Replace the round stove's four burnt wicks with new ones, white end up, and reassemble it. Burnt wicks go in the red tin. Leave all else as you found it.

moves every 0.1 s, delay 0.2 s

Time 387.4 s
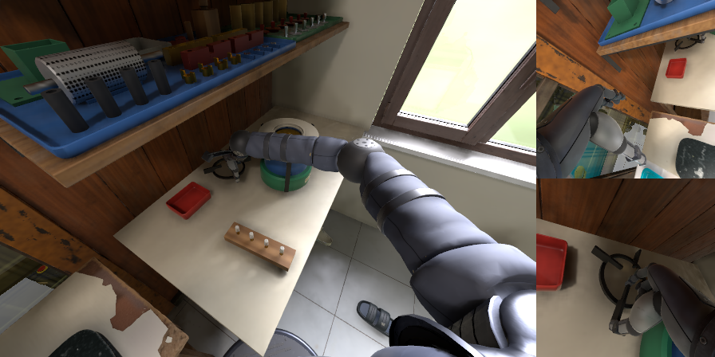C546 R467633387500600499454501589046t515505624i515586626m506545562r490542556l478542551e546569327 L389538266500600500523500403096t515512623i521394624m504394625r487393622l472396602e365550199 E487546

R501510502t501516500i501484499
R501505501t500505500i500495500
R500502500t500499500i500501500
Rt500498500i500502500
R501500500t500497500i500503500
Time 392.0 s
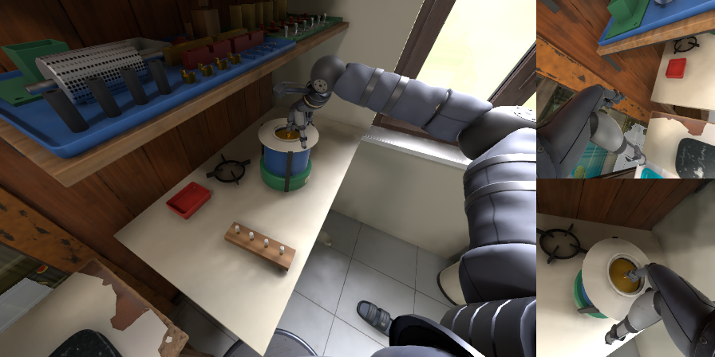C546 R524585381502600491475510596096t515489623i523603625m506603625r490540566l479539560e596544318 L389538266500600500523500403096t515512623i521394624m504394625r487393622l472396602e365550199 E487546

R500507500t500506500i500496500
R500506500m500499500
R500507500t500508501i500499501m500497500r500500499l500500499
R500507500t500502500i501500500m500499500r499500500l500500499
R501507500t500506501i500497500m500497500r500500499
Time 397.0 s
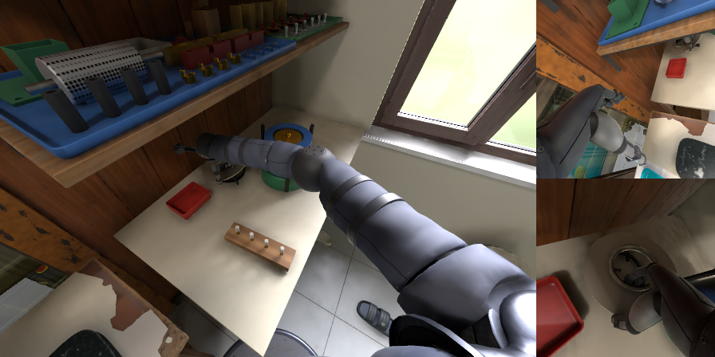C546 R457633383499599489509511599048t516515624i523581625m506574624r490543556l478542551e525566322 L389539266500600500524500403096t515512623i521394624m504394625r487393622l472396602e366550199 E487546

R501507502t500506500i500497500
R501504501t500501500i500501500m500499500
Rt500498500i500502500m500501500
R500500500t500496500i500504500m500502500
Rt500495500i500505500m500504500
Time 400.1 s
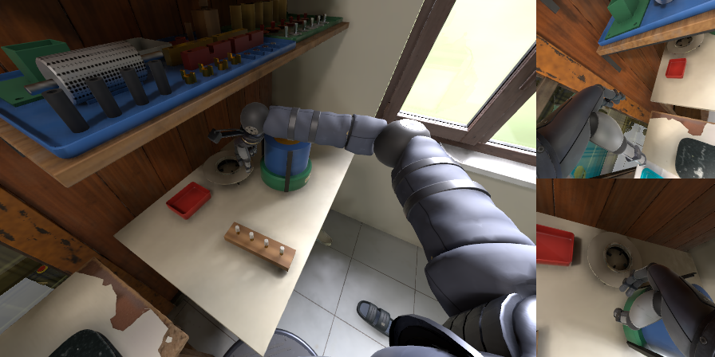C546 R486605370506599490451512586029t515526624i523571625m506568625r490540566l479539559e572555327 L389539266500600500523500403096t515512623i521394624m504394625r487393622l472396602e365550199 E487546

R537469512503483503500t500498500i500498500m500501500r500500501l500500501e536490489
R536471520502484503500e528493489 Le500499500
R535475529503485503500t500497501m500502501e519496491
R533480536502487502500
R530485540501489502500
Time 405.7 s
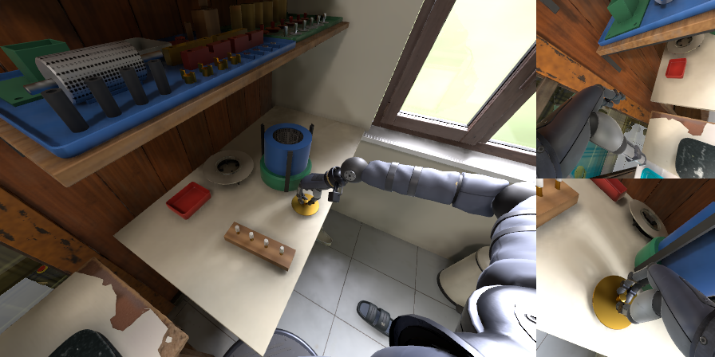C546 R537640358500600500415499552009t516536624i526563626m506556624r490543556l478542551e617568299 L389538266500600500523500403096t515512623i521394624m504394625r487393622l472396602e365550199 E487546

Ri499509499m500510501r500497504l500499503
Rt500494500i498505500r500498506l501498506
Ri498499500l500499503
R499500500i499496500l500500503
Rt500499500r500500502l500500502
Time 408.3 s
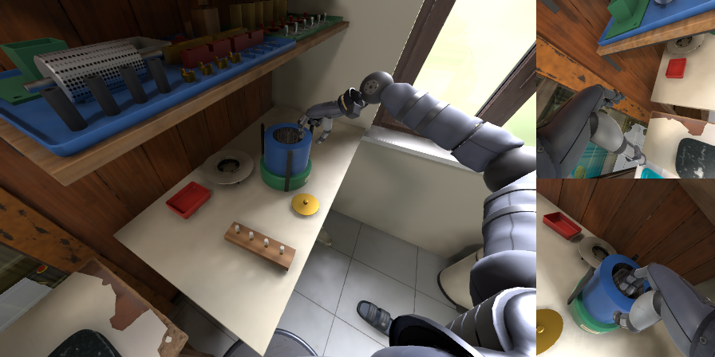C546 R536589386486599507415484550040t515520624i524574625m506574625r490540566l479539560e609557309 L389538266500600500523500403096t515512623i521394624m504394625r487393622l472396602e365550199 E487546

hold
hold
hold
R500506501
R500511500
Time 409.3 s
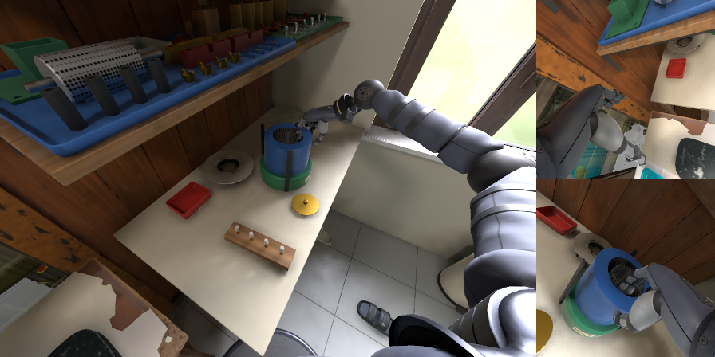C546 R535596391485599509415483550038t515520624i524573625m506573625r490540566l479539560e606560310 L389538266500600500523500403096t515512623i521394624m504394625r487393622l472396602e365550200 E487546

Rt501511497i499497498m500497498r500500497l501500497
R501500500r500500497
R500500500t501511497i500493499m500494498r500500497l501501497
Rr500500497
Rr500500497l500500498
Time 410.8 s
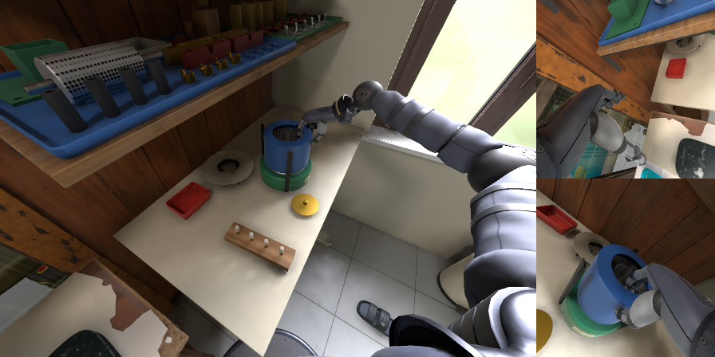C546 R535593391486599509415483550024t515529624i523568625m506567625r490542557l478542551e606557311 L389538266500600500524500403096t515512623i521394624m504394625r487393622l472396602e365550199 E487546

R500463500
R500464499
R500464499
R500464500
R501465502501502501500e496483502
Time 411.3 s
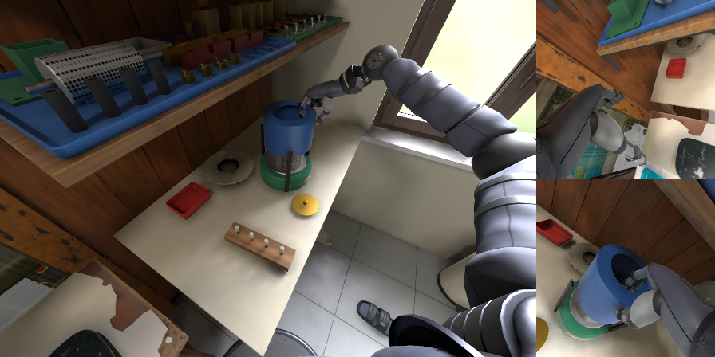C546 R535573390486599509415483550024t515529624i523568625m506567625r490543556l478542551e604551313 L389538266500600500523500403096t515512623i521394624m504394625r487393622l472396602e365550199 E487546

R503468506500505501500
R507472513500508501500
R512478522501511501500
R519485532501514500500
R525492540500516500500
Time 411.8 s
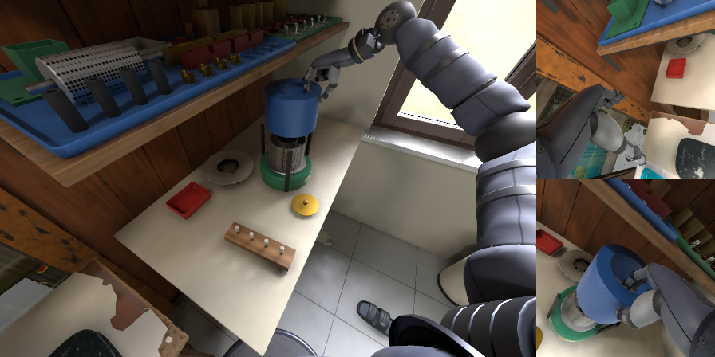C546 R537556395486598510420483558024t514529624i523568625m506567625r490543556l478542551e600543315 L389538266500600500523500403096t515512623i521394624m504394625r487393622l472396602e365550199 E487546

R528499543500518501500
R529508542501518500500
R528518537501518500500
R525528532501517500500
R522538526501515500500
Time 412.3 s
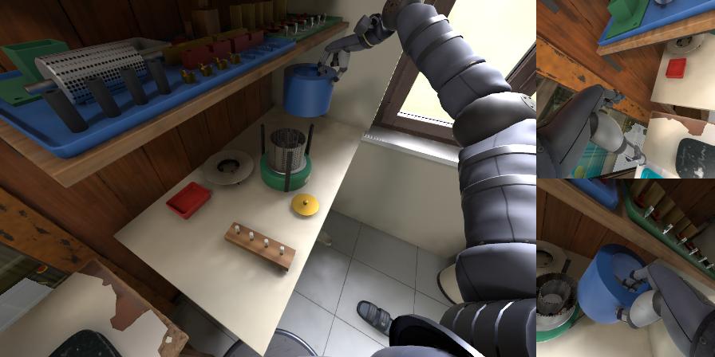C546 R550555415489599513440483578024t514529624i523568625m506567625r490543556l478542551e591539320 L389538266500600500523500403096t515512623i521394624m504394625r487393622l472396602e365550199 E487546

R518545520501513500500e500517502
R514550514501510500500t503511498i499493498e505519499
R511552510501509500500
R508552506501508500500
R506552504501506500500
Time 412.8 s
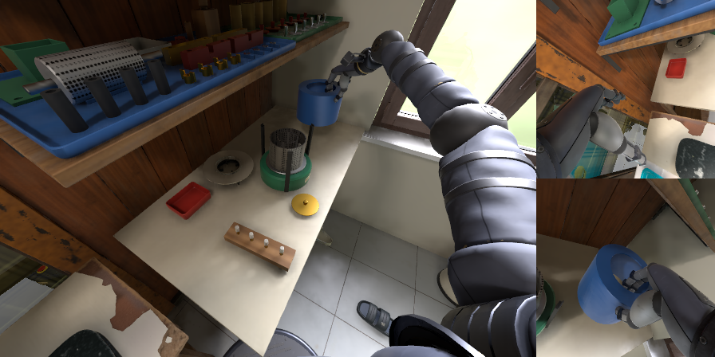C546 R562579428493599515464483592024t515529624i523568625m506567625r490543556l478542551e587549322 L389538266500600500523500403096t515512623i521394624m504394625r487393622l472396602e365550199 E487546

R505552503501505500500
R503551502501505500500
R502544500501505500500
R501533500501503500500
R500521500501502500500
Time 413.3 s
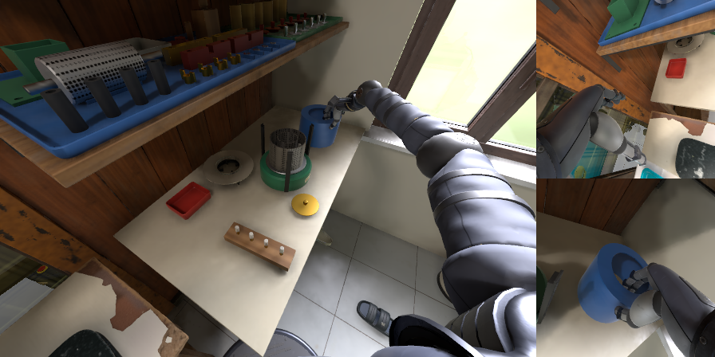C546 R565609430495599516475483595024t515529624i523568625m506567625r490543556l478542551e587562322 L389538266500600500523500403096t515512623i521394624m504394625r487393622l472396602e365550199 E487546

R500513499
R500507499t501505498i500496499m500498499
R500503500t500499500i500500501m500499500
R500501500t500498500i500501500m500502500
Rt500498500i500503500m500503500
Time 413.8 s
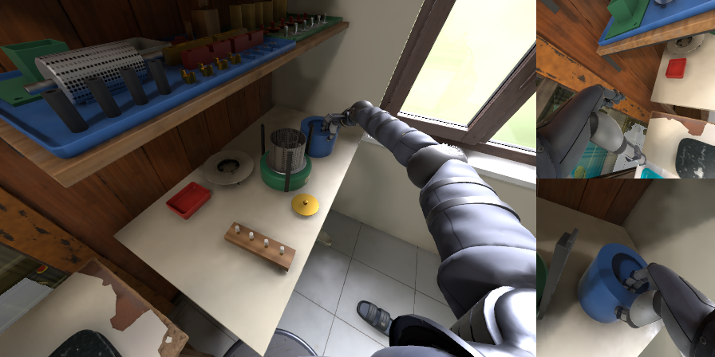C546 R565618430495599516477483596024t515529624i523568625m506567625r490543556l478542551e586566322 L389538266500600500523500403096t515512623i521394624m504394625r487393622l472396602e365550199 E487546

Rt500497500i500504499m500504500
Rt500492500i500507500m500507500r500499502l500499501
Ri500504500m500505500r500496504l501498505
Rr500499505l500499504
Rr500499503l501498504
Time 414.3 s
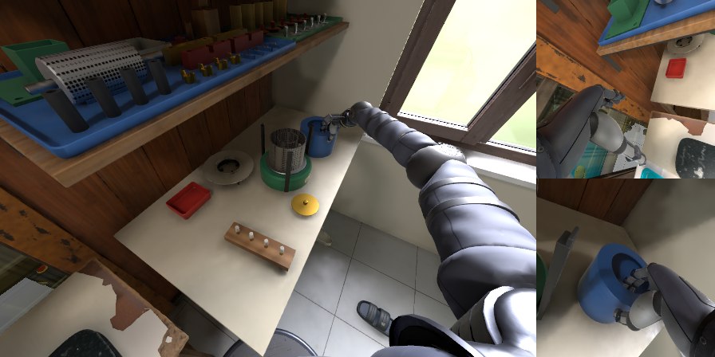C546 R565618431495598517477483596039t515520624i523575625m506574625r490542558l478541552e586566322 L389538266500600500523500403096t515512623i521394624m504394625r487393622l472396602e365550199 E487546

R500496500r500501504l501499504e501495501
R500488501i501500500l501499504e502490500
R500482501500499499500r500501503
R498482500r500500502
R495484497499499500500t500491500i500509500m500509500l500500501
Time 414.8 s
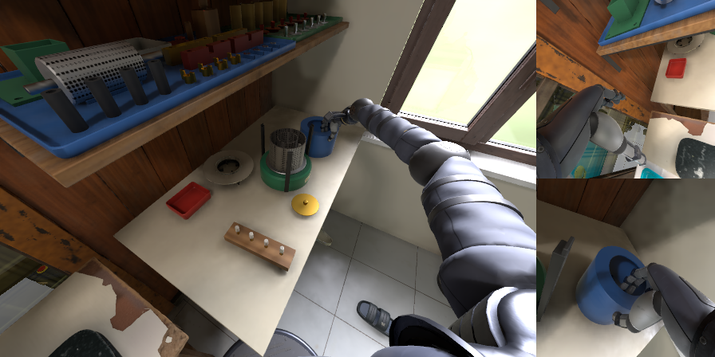C546 R565614431496598517477483596042t515518624i524575625m506575625r490542564l479539559e586563322 L389538266500600500523500403096t515512623i521394624m504394625r487393622l472396602e365550199 E487546

R490484493498499500500t500483500i500517500m500517500r500499501
R484483488498497499500t500479500i500521500m500521500r500499501
R477482483498495499500
R473482480498494500500
R472483478498493500500
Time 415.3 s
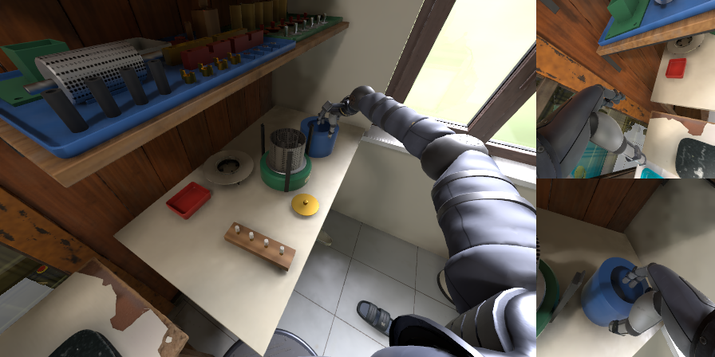C546 R558605426496599514472486595083t515498624i524596626m506596625r490541566l478539560e591558320 L389538266500600500523500403096t515512623i521394624m504394625r487393622l472396602e365550199 E487546

R472482478498491499500
R473482478498488499500e506490497
R472483478497487499500
R472484478497486499500
R470486479497485499500
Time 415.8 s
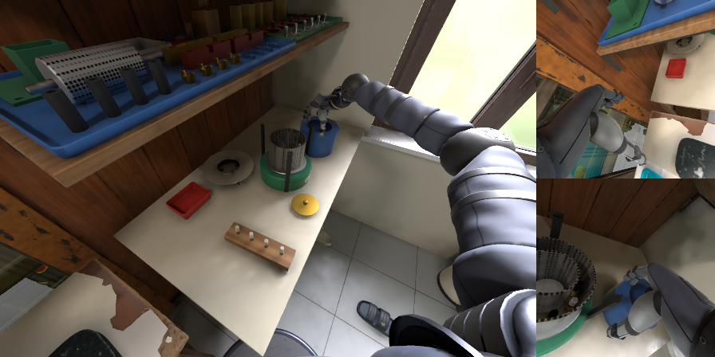C546 R542595413496599509454490588087t515496624i524598626m506597625r490540566l478539560e595554319 L389538266500600500523500403096t515512623i521394624m504394625r487393622l472396602e365550199 E487546

R469490480497486499500
R467495481497488498500
R466500483497490498500
R471503487497493498500e486496507 Le501500500
R480506492497495498500
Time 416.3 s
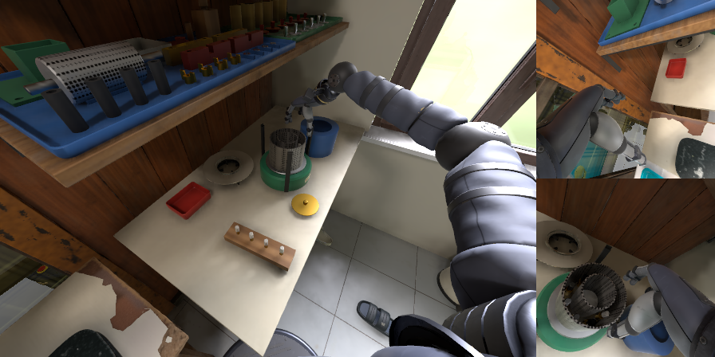C546 R526591403497600504435495576087t515496624i524598626m506597625r490540566l478539560e592552320 L389538266500600500523500403096t515512623i521394624m504394625r487393622l472396602e365550199 E487546

R490504496498497498500
hold
R500500500
hold
hold
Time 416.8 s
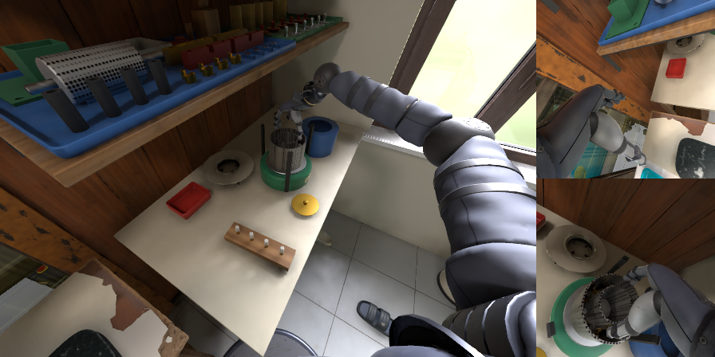C546 R519592400500600500430500571087t515496624i524598626m506597625r490540566l478539560e587551322 L389538266500600500523500403096t515512623i521394624m504394625r487393622l472396602e365550199 E487546

R500508500
R500516501t500505500i500496500m500495500
R501518501t500513500i500489500m500487500
R500516501i500489500
R500510500t500512500i500489500m500488500
Rt500504500i499500500m500499500
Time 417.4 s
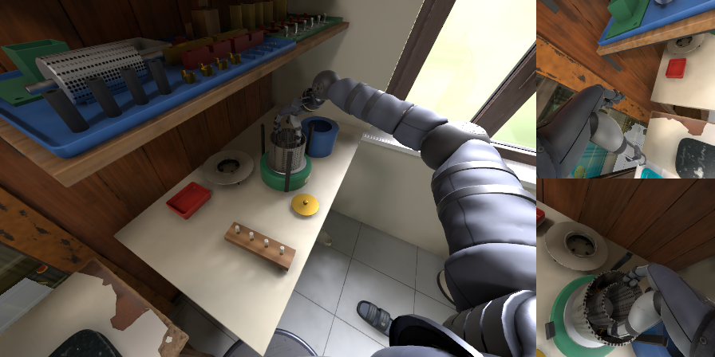C546 R519598400500600500430500572076t515501624i524593626m506592625r490540566l478539560e587554322 L389538266500600500523500403096t515512623i521394624m504394625r487393622l472396602e365550199 E487546

Rt501511500i499498500m500497500r500500499l500501498
Rt501518500i499495500m500494499r500500497l501500497
Rt502520500i500493500m500492499l501501497
Rt502520499i500491500m500490499r500500497l501501497
R500500500r500500497
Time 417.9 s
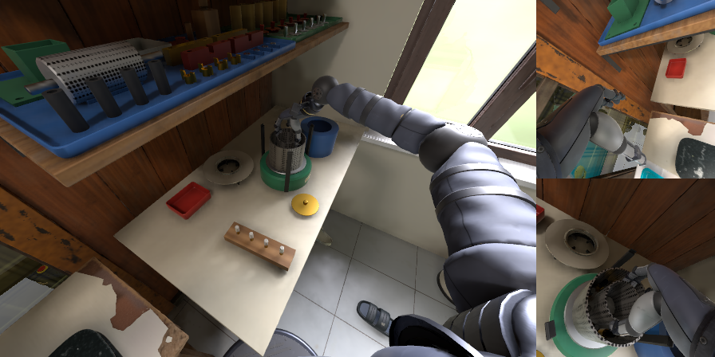C546 R519600400500600501430500572069t515505624i524589625m506588625r490540564l479539557e587555323 L389538266500600500523500403096t515512623i521394624m504394625r487393622l472396602e365550199 E487546

R500494500i499491500l500500498
R500485500r500500497l500500498
R500474500
R500467500r500501497l500501498
R499465500e496482502
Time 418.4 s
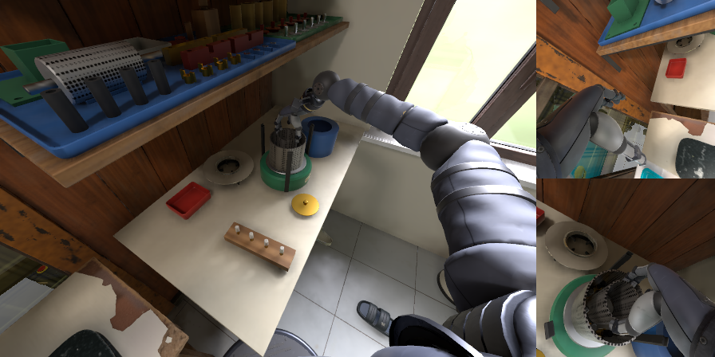C546 R519596400500600500430500572068t516505624i524589625m506588625r490540560l479540554e587554322 L389538266500600500523500403096t515512623i521394624m504394625r487393622l472396602e365550199 E487546

R499466500 Le500500500
R500469500t500519499r499501498l500501499
R501472499
R502478498
R506487496
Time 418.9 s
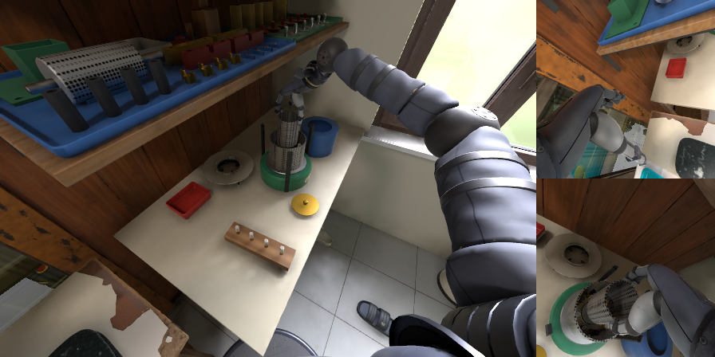C546 R519576400500600500430500572068t515505624i524589625m506588625r490542556l478542551e585545323 L389538266500600500523500403096t515512623i521394624m504394625r487393622l472396602e365550199 E487546

R515491489e516494493
R525493482e528496487
R535494477e537499480
R542497474e540503476
R544502476499501500500
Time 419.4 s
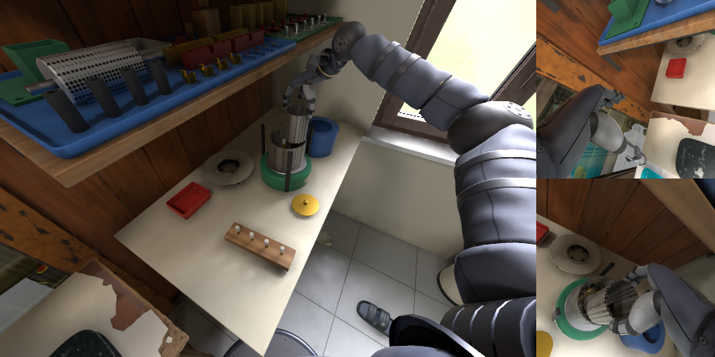C546 R527571394500600501430500572068t515505624i524589625m506588625r490542556l478542551e592543320 L389539266500600500523500403096t515512623i521394624m504394625r487393622l472396602e366551199 E487546

R542507481
R537515490
R533522498
R529530507
R526535515
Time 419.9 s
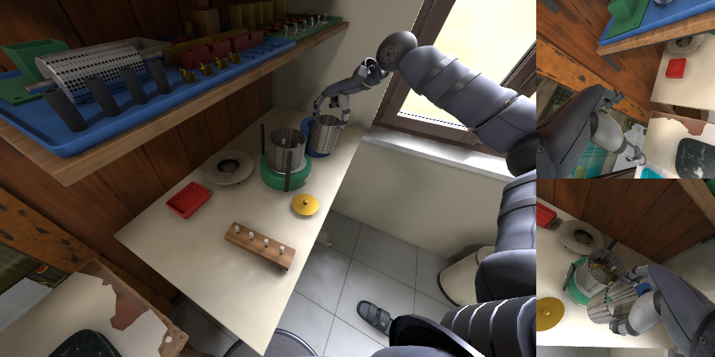C546 R551577385500600500431500572068t515505624i524589625m506588625r490542556l478542551e613548305 L389538266500600500523500403096t515512623i521394624m504394625r487393622l472396602e365550199 E487546

R521539522
R516541526e491510509
R511543528
R509542527
R506544524
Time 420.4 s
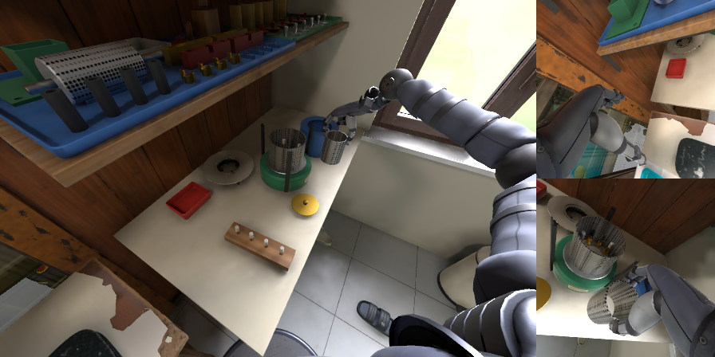C546 R562599397500600500431500572068t515505624i524589625m506588625r490542556l478542551e610555308 L389538266500600500523500403096t515512623i521394624m504394625r487393622l472396602e365550199 E487546

R504542520
R502534512
R501525505
R500515501
R500509500t500514500i499493500m500492499r500501500
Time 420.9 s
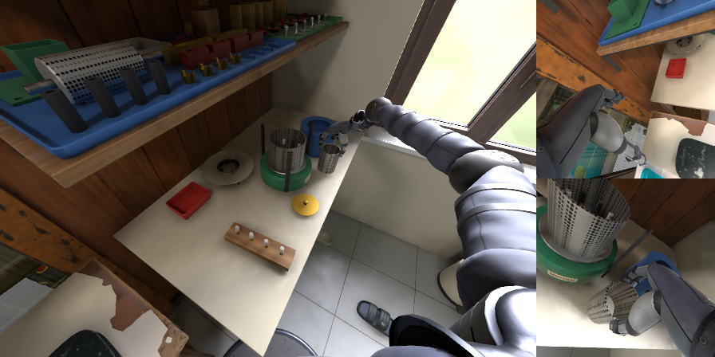C546 R564620405500600499431501572068t515505624i524589625m506588625r490542556l478542551e601564314 L389538266500600500524500403096t515512623i521394624m504394625r487393622l472396602e365550199 E487546

R500505500t500505500i500498500m500497500
R500502500t500499500i500501500m500501500r500499500
Rt500498500i500502500m500502500r500499500
Rt500497500i500503500m500504500
Rt500496500i500504500m500504500
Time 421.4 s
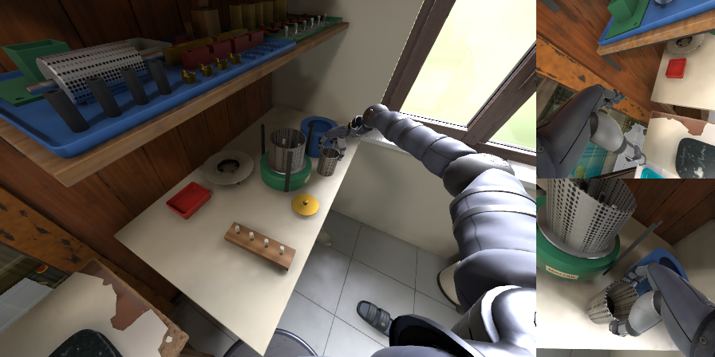C546 R564622406500600500431500572072t515503624i524590625m506589625r490541556l478542551e601565314 L389538266500600500523500403096t515512623i521394624m504394625r487393622l472396602e365550199 E487546

Rt500494500i500506500m500507500r500499504l501498502
Rl500499503
Rt500498500r500499507l501498506
R500499500
R500493500r500500504l500500503
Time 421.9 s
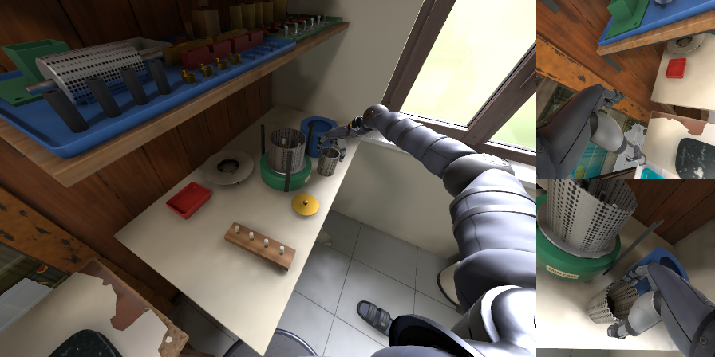C546 R564622406500600500431500572085t515496624i524597625m506597625r490540560l478540554e601565314 L389538266500600500523500403096t515512623i521394624m504394625r487393622l472396602e365550199 E487546

R500486500r500500502l500500502
R500485499r500500502
R500489498501501501500t500505500i500496500m501495500l501499502e505493499
R498491496t500513500i500488500m501488500
R496492493501500501500t500513500i500488500m500488500
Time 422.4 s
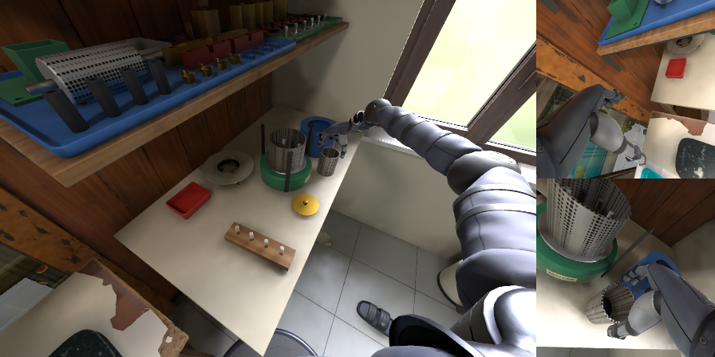C546 R564617405500600500431499573083t515498624i524596625m506596625r490540566l479539559e602563313 L389539266500600500523500403096t515512623i521394624m504394625r487393622l472396602e365550199 E487546

R493491487502500502500t500512500i500488500m500488500
R491488482502501503500t500511500i500488500m500488500
R489487478502501502500t500511500i500488500m500488500
R488487478502501502500t500510500i500488500m500488500
R488487478503501503500t500509500m500489500
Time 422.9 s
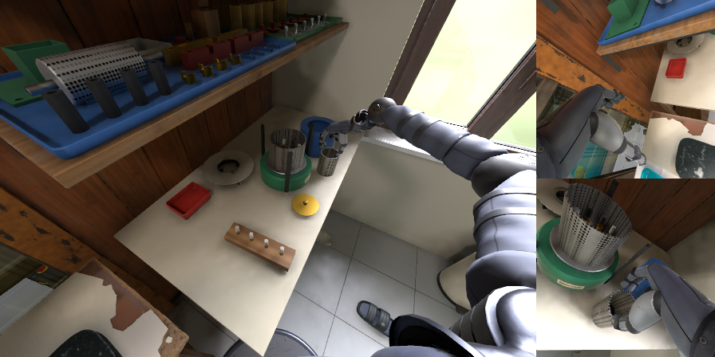C546 R561612399497600503432495573048t515515624i524578625m507578625r490540566l479539560e608561309 L389539266500600500523500403096t515512623i521394624m504394625r487393622l472396602e365551199 E487546

R487487479503501504500t500508500i500495500m500495500
R487486480503501504500t500503500i500496500m500497500
R487486482504501504500t500503500m500499500
R486486486504502504500t501503499i500497499m500497499l500500499
R486486489504502503500t500502500i500499500m500499500l500501500
